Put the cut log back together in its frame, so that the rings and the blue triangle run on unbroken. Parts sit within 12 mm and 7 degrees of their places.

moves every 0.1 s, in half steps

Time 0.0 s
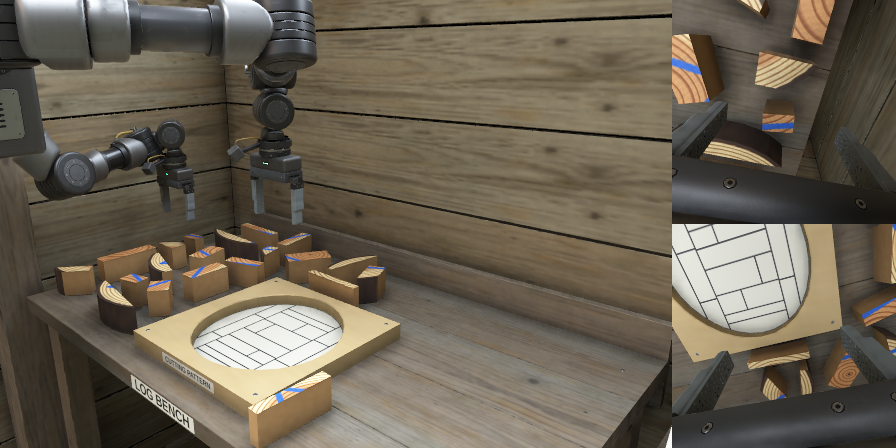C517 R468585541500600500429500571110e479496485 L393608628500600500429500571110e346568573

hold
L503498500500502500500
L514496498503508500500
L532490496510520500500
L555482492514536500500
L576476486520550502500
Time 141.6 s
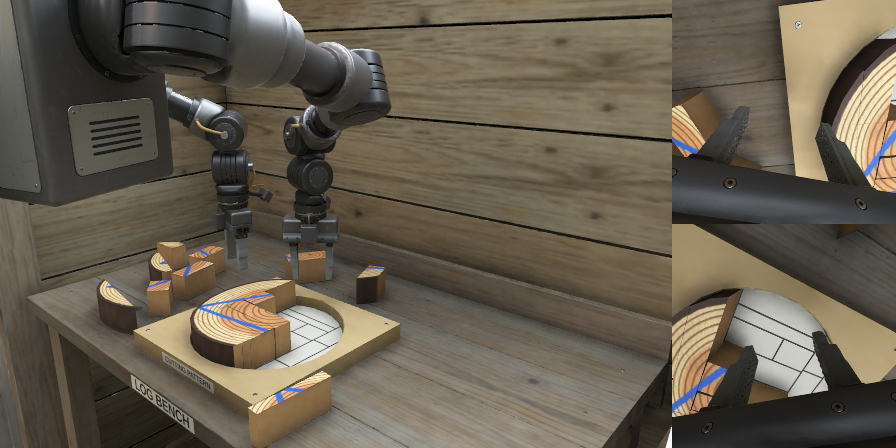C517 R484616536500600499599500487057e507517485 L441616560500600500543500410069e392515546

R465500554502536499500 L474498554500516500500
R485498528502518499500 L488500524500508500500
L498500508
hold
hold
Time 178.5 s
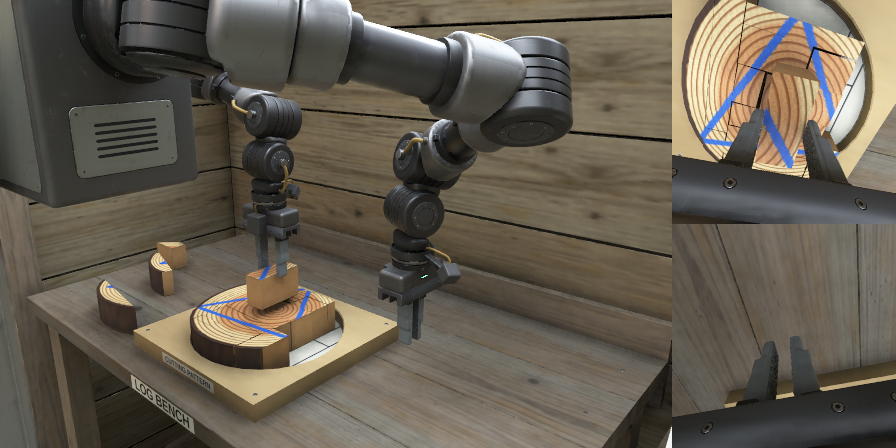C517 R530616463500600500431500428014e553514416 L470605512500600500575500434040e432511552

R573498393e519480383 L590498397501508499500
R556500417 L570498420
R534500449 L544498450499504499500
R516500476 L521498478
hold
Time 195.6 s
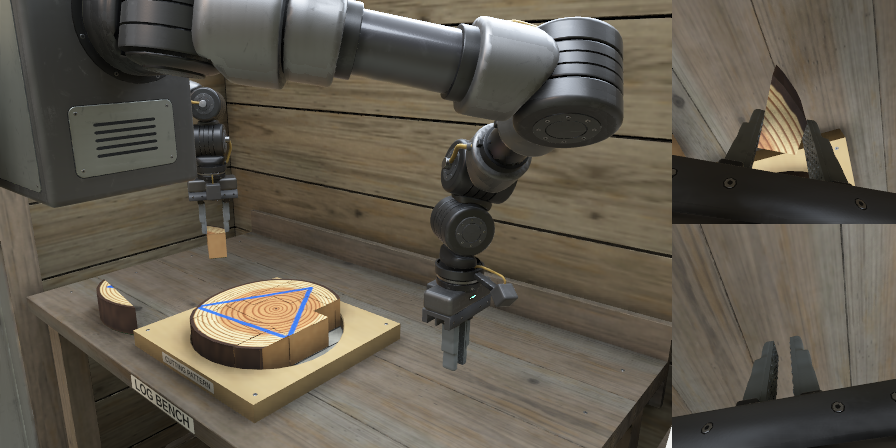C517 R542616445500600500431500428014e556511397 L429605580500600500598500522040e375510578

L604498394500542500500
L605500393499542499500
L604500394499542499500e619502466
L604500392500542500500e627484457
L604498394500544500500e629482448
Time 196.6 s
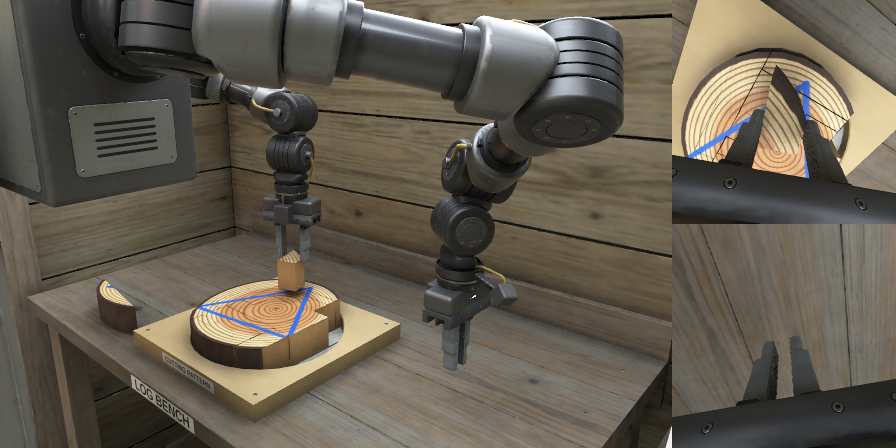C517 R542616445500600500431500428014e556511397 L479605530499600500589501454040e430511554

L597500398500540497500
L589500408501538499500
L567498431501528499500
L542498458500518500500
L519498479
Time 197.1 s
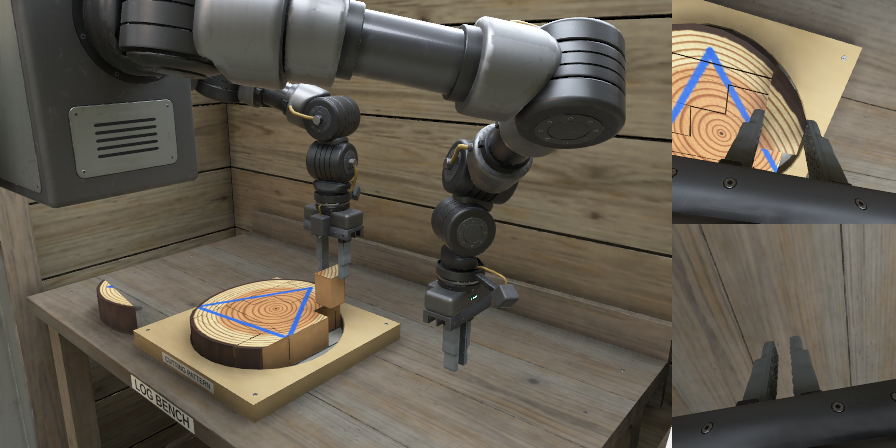C517 R542616445500600500431500428014e556511397 L497605511500600500574500432040e447511533

L506500495499504499500
hold
hold
hold
L500506500
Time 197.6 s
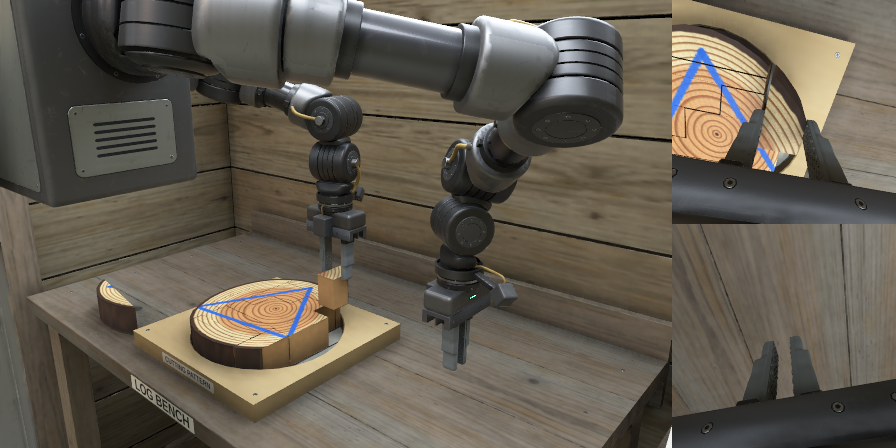C517 R542616445500600500431500428014e556511397 L498605510500600499572499431040e447511532

L500514500501498501500
L499526501
L497534500
L490538501
L484536501
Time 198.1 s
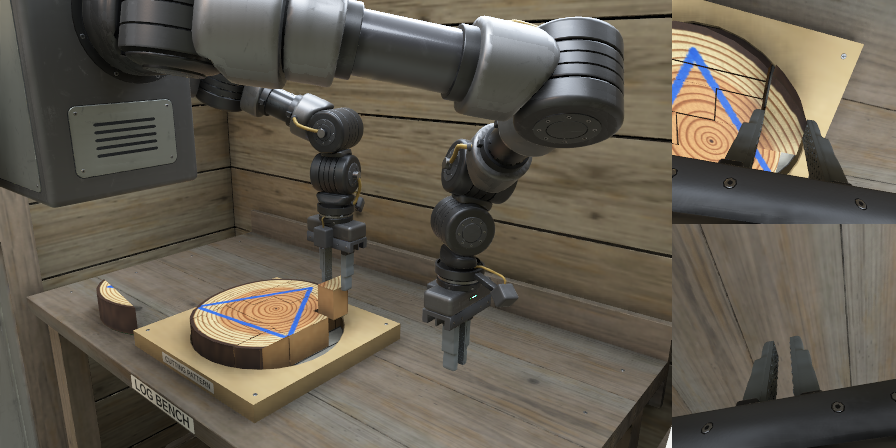C517 R542616445500600500431500428014e556511397 L498611510499600500573500431040e448515530

L483532499
L486528500
L492526500
L497528500
L500526500
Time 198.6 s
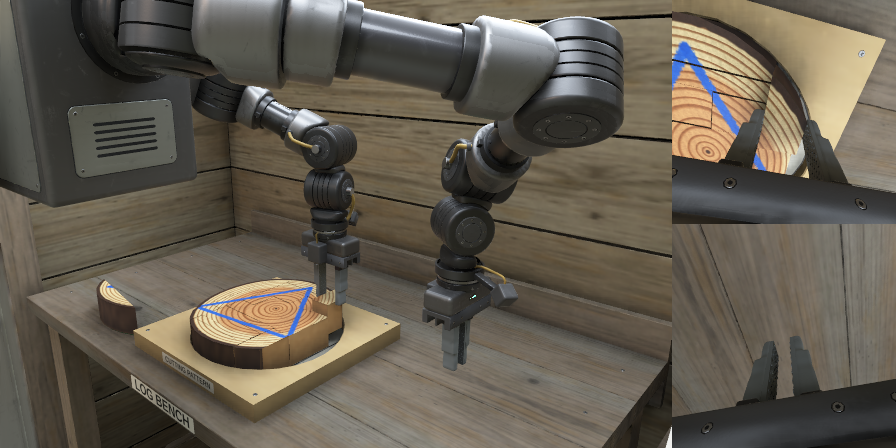C517 R542616445500600500431500428014e556511397 L495618510500600500573500432040e446520530

L500522500
L500514500
L500510500500500500510
L500504500501500499505
hold
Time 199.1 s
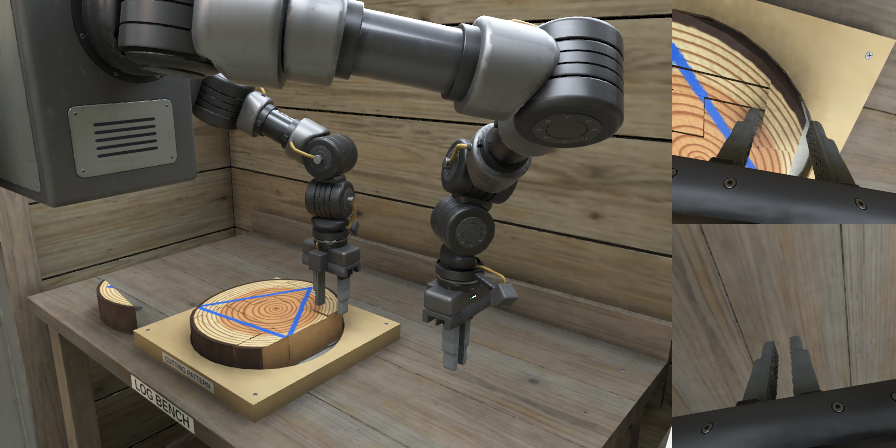C517 R542616445500600500431500428014e556511397 L495622510500600500573501432050e446522528

hold
hold
hold
L500498500
L499490501
L493478501500504500500
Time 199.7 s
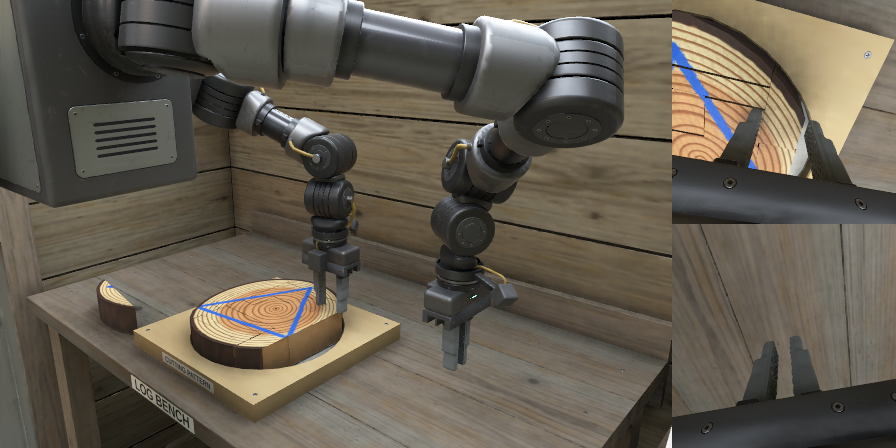C517 R542616445500600500431500428014e556511397 L495621510500600501573501431045e446522528

L473468506500512500500
L447466511499522501510e471464563
L409476523499538501500
L377488530499550501500
L357498535500558500500
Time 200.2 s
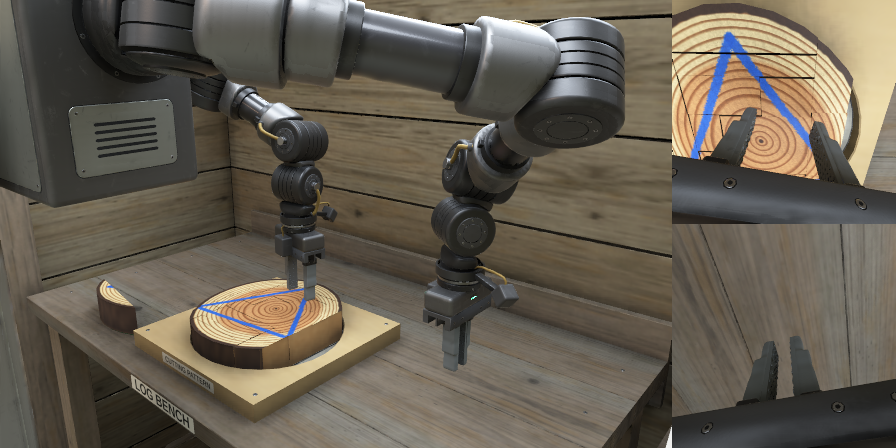C517 R542616445500600500431500428014e556511397 L481616514500600501556501417055e438515544

L349502535500562500500
L349502535500564500500
L349500532499564501500e413480576
L348500533499564501500
L348500533499564501500
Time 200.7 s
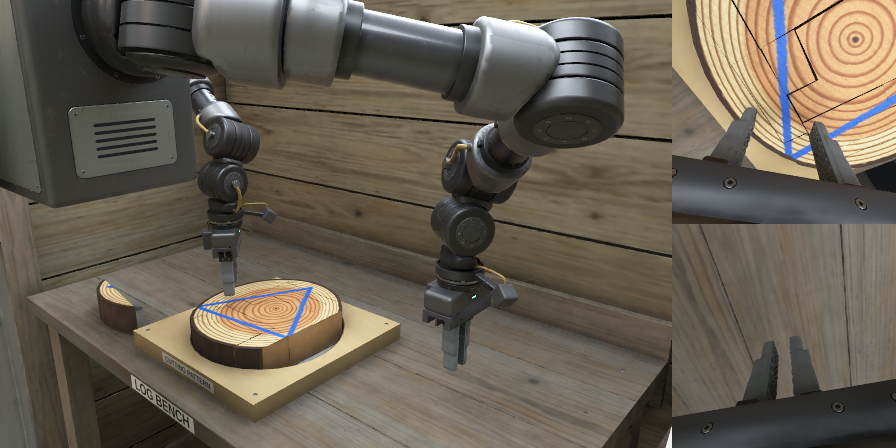C517 R542616445500600500431500428014e556511397 L442616522501600500502500400055e417511563

L348500533500564503500e375516562
L350500533501562501500e359522558
L349502535500562500500e339526547
L349502535500562500500e322520538
L350500533499564501500e301520522
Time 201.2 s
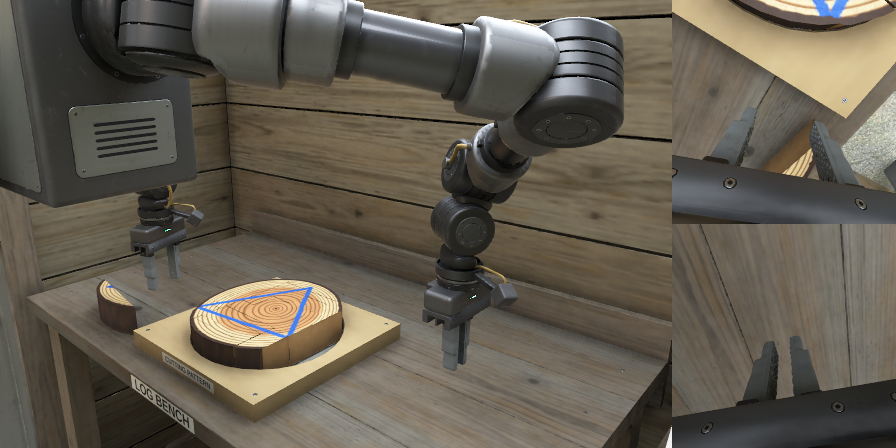C517 R542616445500600500431500428014e556511397 L406616530501600500453501412055e382515576

L352500532500564503500
L365500531500558500500
L380500527500550500500
L419500519500534500500
L453500511500522500500
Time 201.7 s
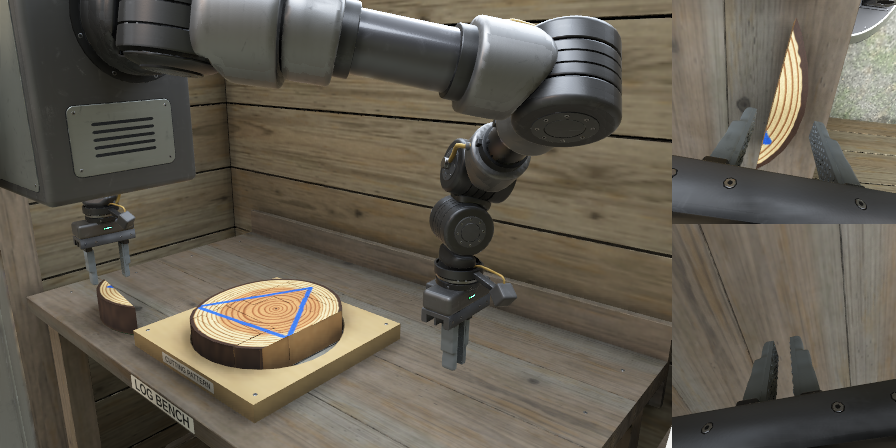C517 R542616445500600500431500428014e556511397 L379616536501600500423500437055e341514574

L484500504
hold
hold
L500500500
hold
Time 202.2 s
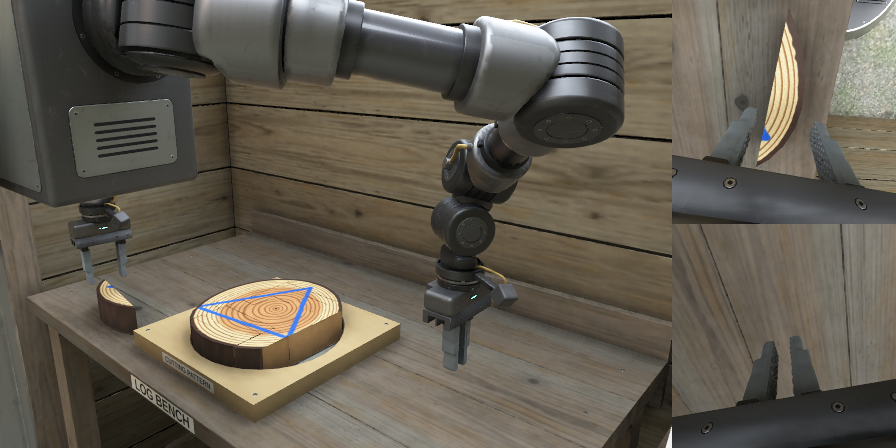C517 R542616445500600500431500428014e556511397 L378616536500600500421500439055e337513573

L500502500
L500506500
L500516500
L500530500
L500542500
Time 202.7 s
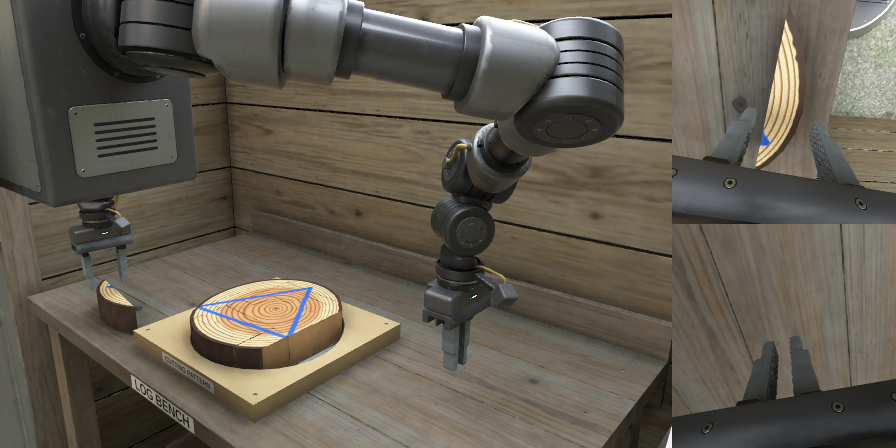C517 R542616445500600500431500428014e556511397 L378619536500600500421500439055e337515572

L500546500
L500540500
L500526500
L500514500500500500478
hold
